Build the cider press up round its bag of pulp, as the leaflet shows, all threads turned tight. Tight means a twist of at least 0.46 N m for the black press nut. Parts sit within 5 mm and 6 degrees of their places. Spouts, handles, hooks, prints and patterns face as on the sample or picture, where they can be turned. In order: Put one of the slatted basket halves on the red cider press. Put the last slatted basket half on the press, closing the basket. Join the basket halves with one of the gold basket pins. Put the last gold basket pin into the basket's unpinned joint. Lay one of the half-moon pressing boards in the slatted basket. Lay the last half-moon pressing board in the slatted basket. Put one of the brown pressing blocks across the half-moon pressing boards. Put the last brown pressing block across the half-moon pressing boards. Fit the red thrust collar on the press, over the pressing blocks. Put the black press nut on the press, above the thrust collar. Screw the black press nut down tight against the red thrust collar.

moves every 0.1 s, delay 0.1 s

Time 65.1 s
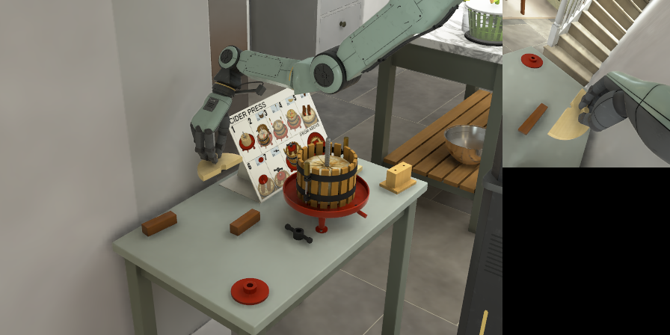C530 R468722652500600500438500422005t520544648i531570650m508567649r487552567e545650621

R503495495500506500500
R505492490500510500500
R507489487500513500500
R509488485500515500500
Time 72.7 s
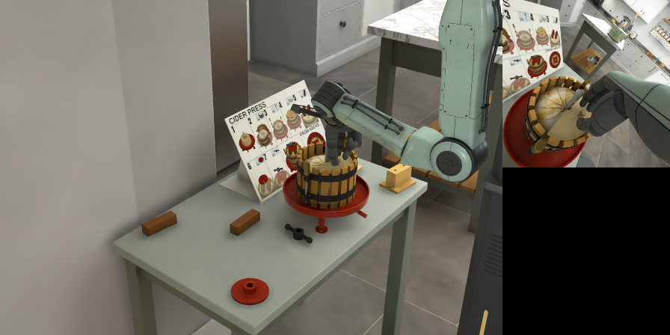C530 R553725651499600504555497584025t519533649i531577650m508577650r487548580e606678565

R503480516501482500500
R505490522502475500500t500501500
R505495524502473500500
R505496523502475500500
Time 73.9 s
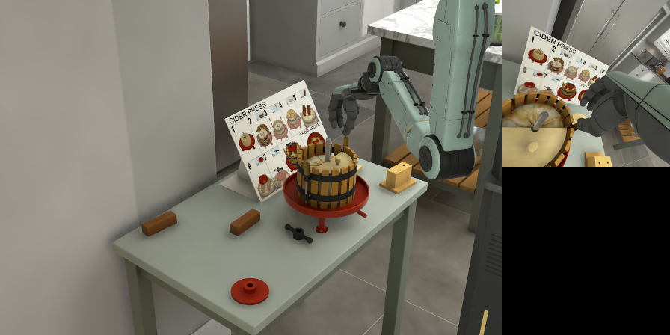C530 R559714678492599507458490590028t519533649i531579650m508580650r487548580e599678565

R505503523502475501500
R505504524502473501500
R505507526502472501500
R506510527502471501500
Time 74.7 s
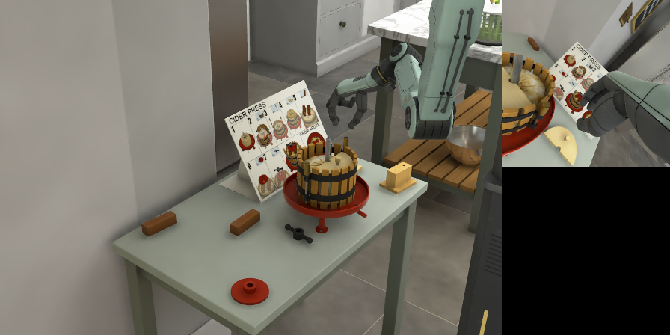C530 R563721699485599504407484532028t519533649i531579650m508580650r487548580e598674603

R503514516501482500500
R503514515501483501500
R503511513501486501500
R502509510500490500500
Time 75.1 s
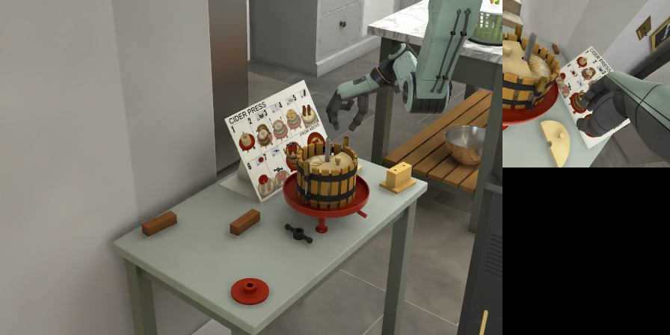C530 R565727706483598501402483506028t519533649i531579650m508580650r487548580e600666622

R501506505500494500500
hold
R500500500
hold
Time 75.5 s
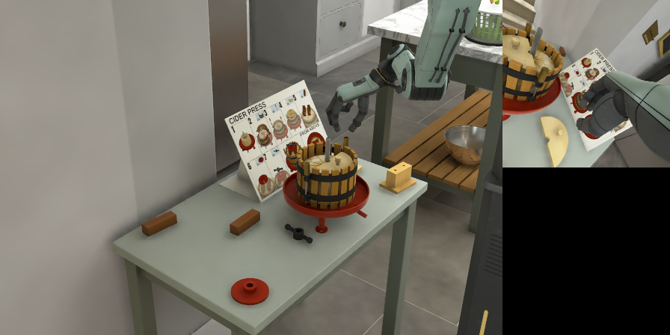C530 R565729708482598499402482498028t519533649i531579650m508580650r487548580e600661630

hold
R500504500e500505499
R500511500e500511499
R500518499e500518499
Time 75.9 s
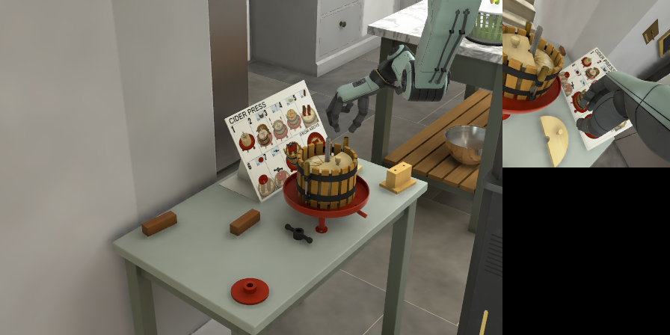C530 R565730708482598500402482498028t519533649i531579650m508580650r487548580e600662630

R500523500e500520500
R500526500e500520501
R500523500e500520500
R500521500e500521499
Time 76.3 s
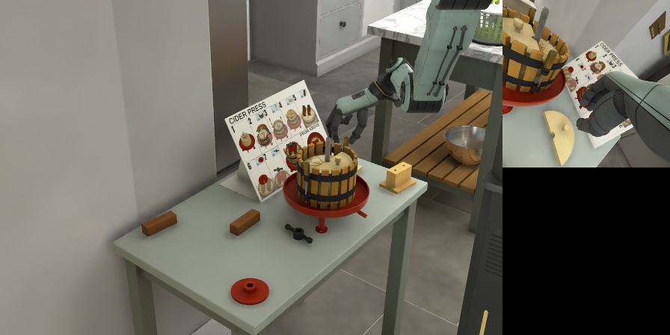C530 R565741708482598499402482498028t519533649i531579650m508580650r487548580e600670630

R500520500e500521499
R500520500e500521500
R500519500e500521499
R500517500e500522499
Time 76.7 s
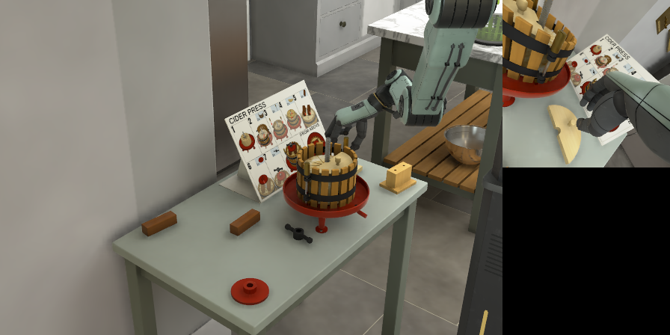C530 R565750708482598500402482498028t519533649i531579650m508580650r487548580e600679630

R500512500e500520498
Re500510498
hold
hold
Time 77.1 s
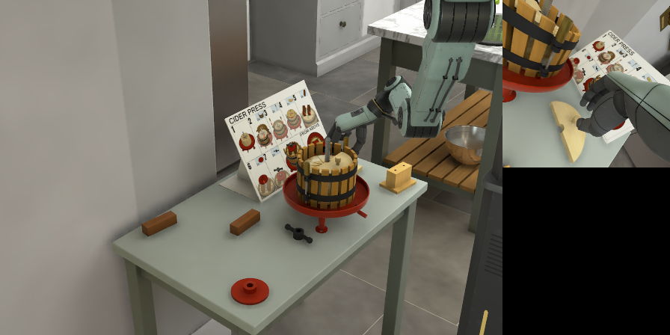C530 R565754708482598500402482498028t519533649i531579650m508580650r487548580e600687629

hold
hold
R499503500
R499507500
R499512500
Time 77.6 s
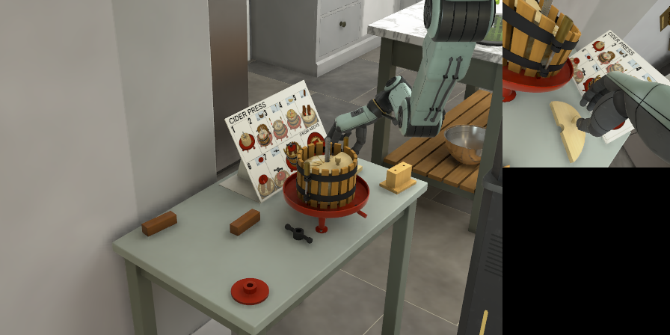C530 R565755708482598500402482498028t519533649i531579650m508580650r487548580e600686630

R500515500
R500516500
R500515500
R500512500
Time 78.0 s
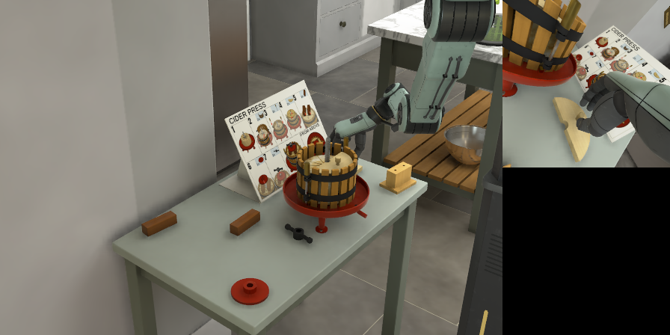C530 R565761708482598499402482498028t519533649i531579650m508580650r487548580e600685632

R500508500
R500504500
hold
hold
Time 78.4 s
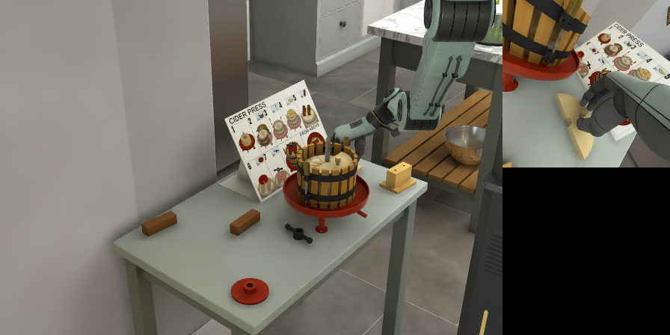C530 R565764708482598500402482498027t520534648i531579650m508580650r487548580e601683634

Rt500500501i500498500m500497500
Rt500503500i500495500m500494499
R499502499500499500500t500504500m500494500
Rt499504500i500495500m500495500
Rt500504500i500495500m500495500
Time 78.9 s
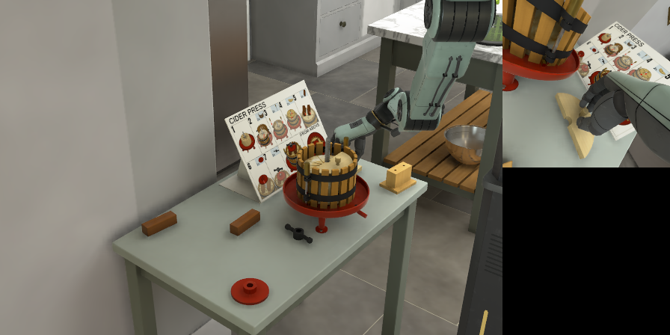C530 R565764708483599500401483498020t520536648i531575650m508575650r487548580e600683634

Ri500495500m500495500
Rt500504500i500497500m500499500
Rt500504500i499500499
Rt500504500
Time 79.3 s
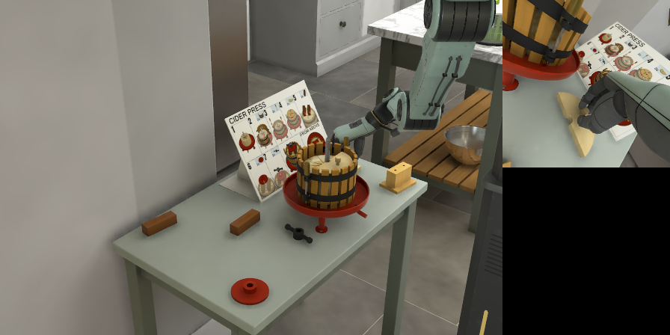C530 R565764708483599500402483497013t520539649i531571650m508571650r487548580e600683634

Rt500504500
Rt500504500
Rt500504500i500501500
Rt500502499i500499500m500498499
Rt500505498i500497499m500495498r500500498
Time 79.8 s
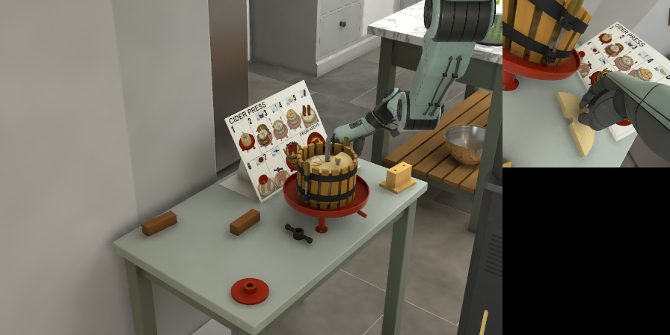C530 R565765708483599500402483497009t520545649i531573650m508572650r487548580e600683634

Rt500509496i499494498m500492497r500500496
Rt500507498i499496499m500495498
Rr500500496
R500499500r500500497
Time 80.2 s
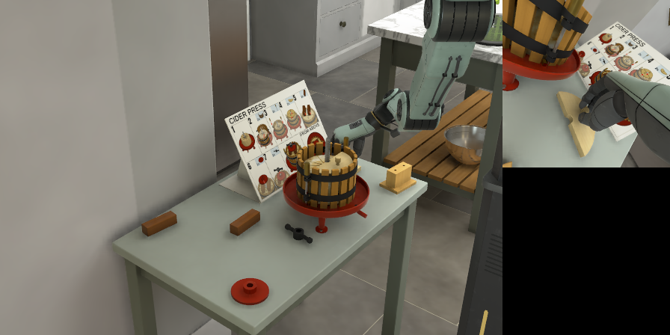C530 R565765708483599500402483497006t520546648i531572649m508570650r487548577e600683634

R500498501r500500497
R501494501r500500497
R502488502
R503479504r500501497
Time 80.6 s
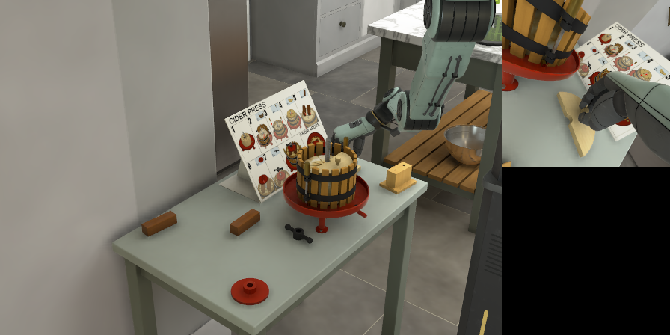C530 R565764708483599500402483497007t520545648i530572650m508570650r487549573e600683633

R504470506
R504462505t500508497r500501497
R502456502t501510497i499495499r500501498
R501452501t501511496i499495498m499495498
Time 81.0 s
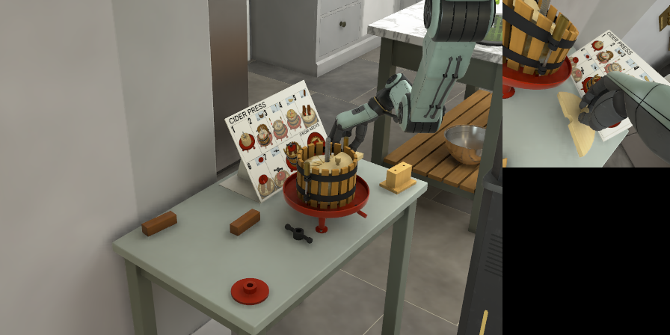C530 R567751710483599500402483497007t520545648i530572650m508570650r487550570e601685632

R500450500r500502499
R498450497
R495452493t500510497
R490456486499501500500
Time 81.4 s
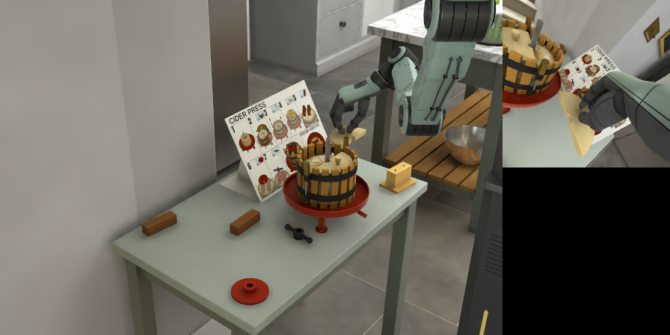C530 R567732710483599500402483498005t520546648i530572649m508570649r487551568e601686630

R485461477
R479469469
R476477464500501500500
R474485460
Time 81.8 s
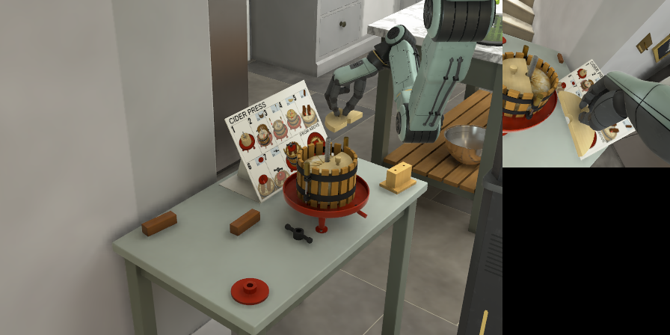C530 R562714703483599500401483499005t520546648i530572649m507570649r487552568e598689625

R473490458499501501500
R472492459499501501500
R472492459499501501500
R474495461499501501500
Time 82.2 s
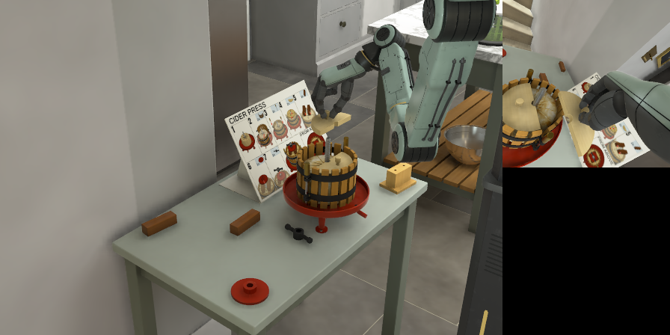C530 R548707683483599501401483501005t520546648i530572649m507570649r487552568e594696612

R477499464499501501500
R484508474
R490515486
R496516494
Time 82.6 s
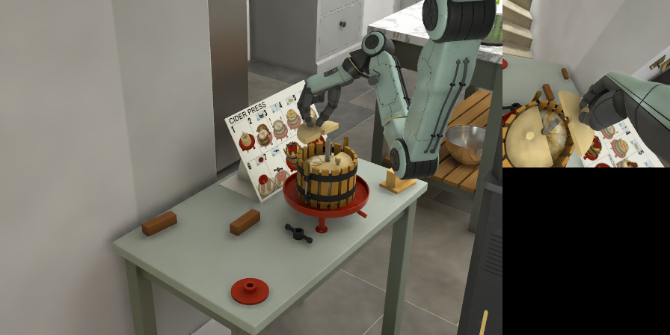C530 R538707668483599501402483502005t520546648i530572649m507570649r487552568e592700600

R499512498500500500500
R500506500
hold
R500500500
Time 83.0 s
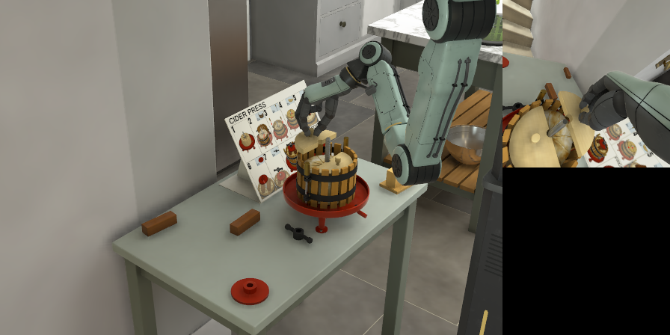C530 R537712667483599501401483502005t520546648i530572649m507570649r487552568e592701596

R500500500
R501500500
R503501498499499499500
R506504496499497498500
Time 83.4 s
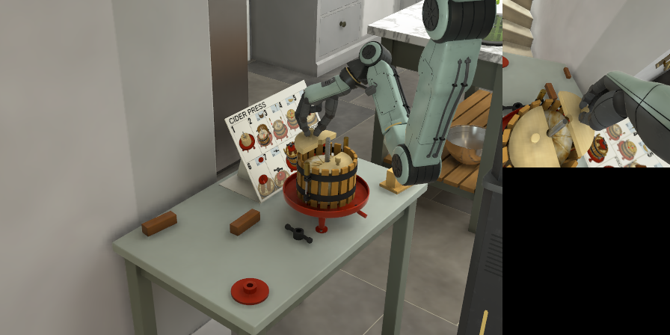C530 R537712667483599501402483502005t520546648i530572649m507570649r487552568e592701596

R508507495499496497500
R508510495499495496500
R505511497
R502511499
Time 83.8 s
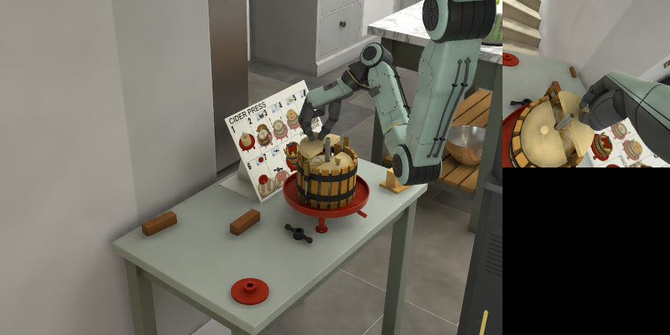C530 R540715665487599498401487497005t520546648i530572649m507570649r487552568e592701596

R501512499499500500500
R500512500
R500514500
R500516500
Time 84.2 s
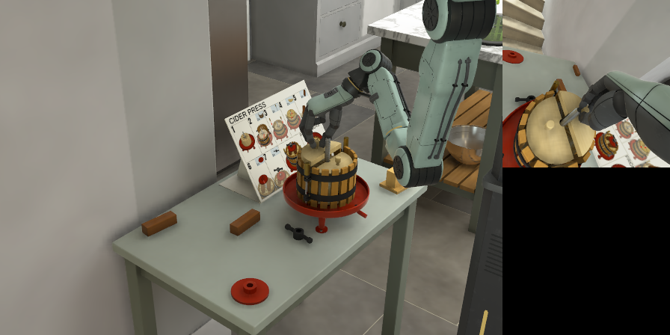C530 R541720664488599497401487496005t520546648i530572649m507570649r487552568e593701595

R500514500
R500510500
R500505500
hold
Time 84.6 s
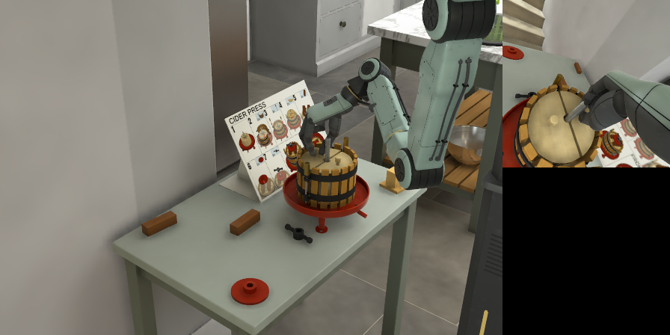C530 R541727665488599497401487496005t520546648i530572649m507570649r487552568e593702593

Rt499509497i499494498m501496499
hold
R500502500t499507498i499495499m500497499
Rt500502499i500499499m499499499
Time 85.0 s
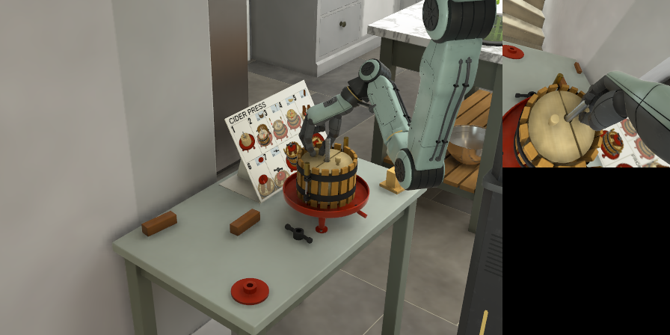C530 R541727665487599497401487496005t520546648i530572649m508570650r487552568e593702593

Rt500499500i500501500m499500500
Rm500501500
Rt500499500i500501500
Ri500501500m500501500
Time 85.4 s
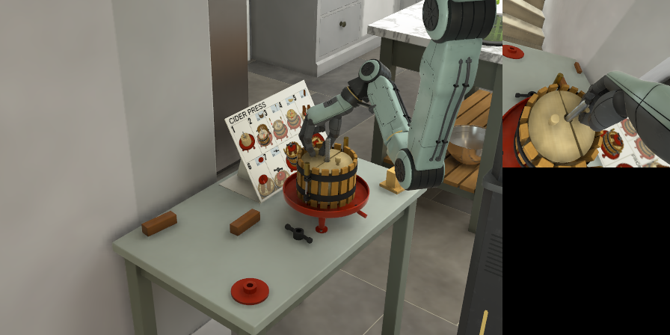C530 R541727665487599497401487496007t520546648i531573649m507571650r487552568e593702592

Rt500496500i500503500m500503500
Rt500490500i500506500m500506499r500499503
Rt500487501i500507501m500507500r500499506
Rt500487501i500504500m501503500r500499506
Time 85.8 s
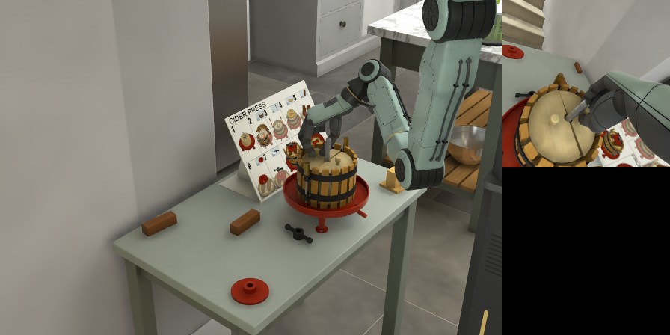C530 R541727665488599497401487496015t520542647i531578649m507575649r487551569e593702592

Rt499488502i500500501r500499507
Rt499490502i500498500r500499505
Rt499491502i500497500r500498505
hold
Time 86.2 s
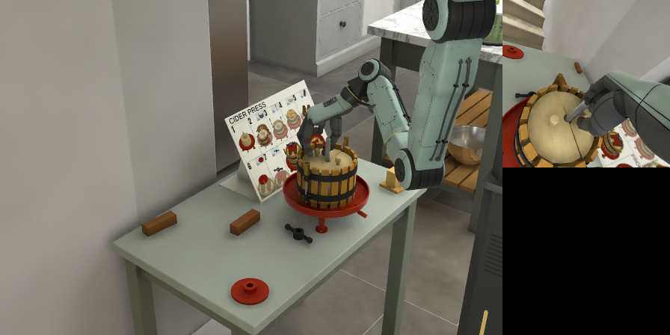C530 R541727665488599497401487496024t520535648i531579650m508577649r487550577e593702593

hold
R500498500
R500493500
R500484500t499498501
R500478500t500505499
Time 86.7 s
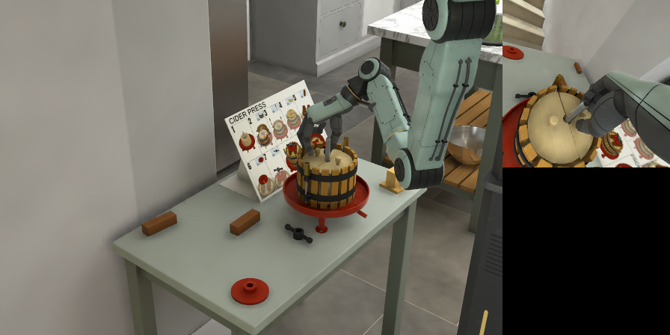C530 R541725665488599497401488497029t519529649i531577650m508577649r487548579e593702593

R500481500t500506499
R500488499t501506499
R500494500
hold
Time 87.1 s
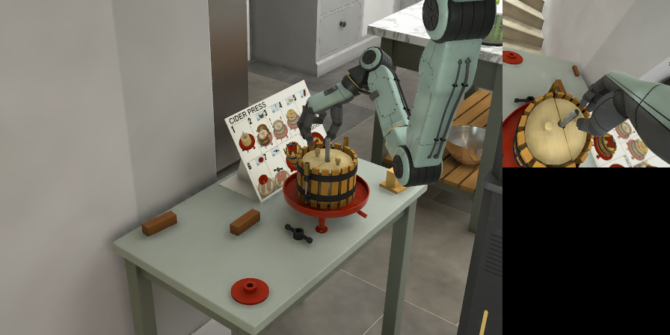C530 R541718664488599497401487497024t519534649i531577650m508577649r487548579e592701596

hold
hold
Rt500498501i500502501
Rt499489502i500514503m500508502r500499506
Rt499472502i499529503m499523503r499503531
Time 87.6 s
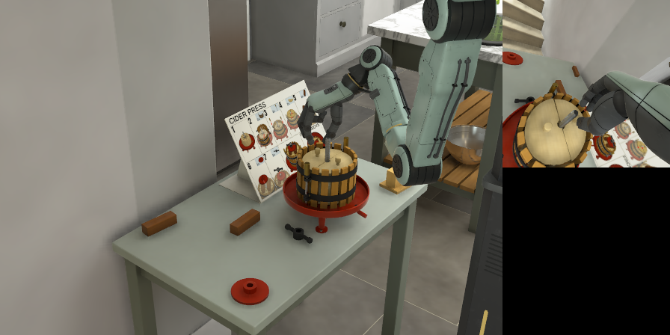C530 R541717664488599497401487497023t520535649i531578650m508577649r487548579e592701596

Rt500461500i497541499m498536502r497526557
Rt501463497i496531497m497538499r495566558
Ri497520496m498527498r496568536
Rm498514498r500548510
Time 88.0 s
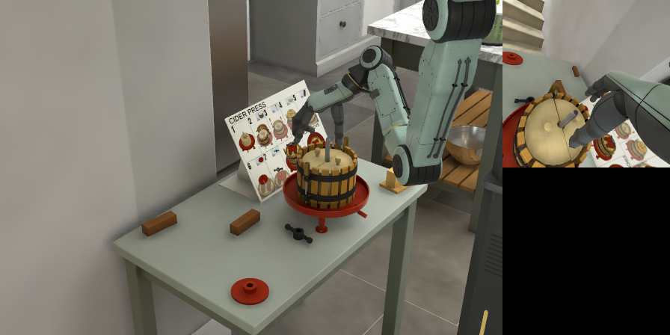C530 R541717665488599497401487497105t519494649i528620651m506617652r483588644e592701596

Rt500496499m499505499r502524499
hold
hold
Rr500502499
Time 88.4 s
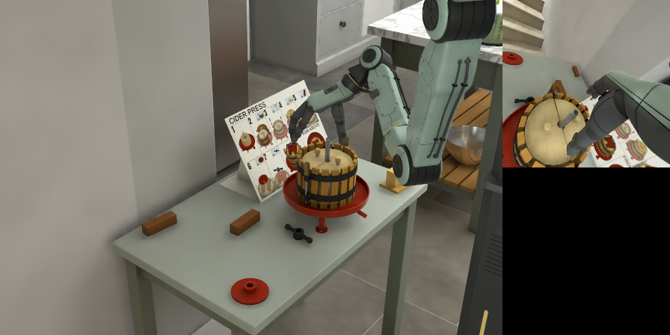C530 R541717665488599497401487496115t519487647i527625649m505625650r484625646e592701596

R497499501500502500500t500501500i500499500m500499499r500499499
R493497504500505500500
R485496508500510499500m500499500
R476494513500517499500
R468494514500524499500
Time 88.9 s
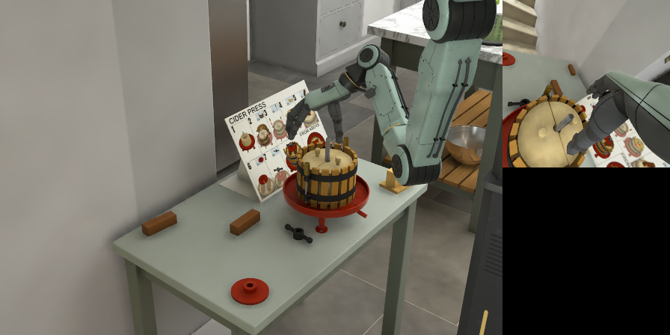C530 R539716666488599498401488502115t520488648i527624649m505624649r484624645e592701596

R463495514500530499500
R462499510500533499500
R465503504501533499500
R469508499501532499500
